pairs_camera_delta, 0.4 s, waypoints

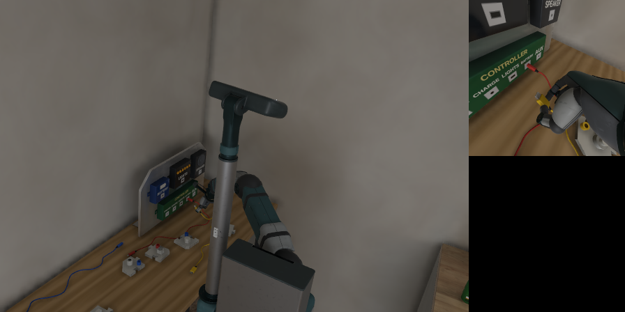R -172 263 2083, -56 77 31, 28 -17 94, 5, tips 17 32 108, 18 60 110, 7 45 63. Base. Camera 2020, 11 -90 -42

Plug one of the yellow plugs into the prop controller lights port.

position x=-21 y=+35 z=+25 rotation rx=+12.5 ry=-6.7 rz=-6.6 grip=-5 thumb thumb_x=+3 thumb_y=+24 thumb_z=-17 index index_x=+6 index_y=-27 index_z=-22 middle middle_x=+0 middle_y=+0 middle_z=+0 | base forward=+0 left=+0 turn_left=+0.0
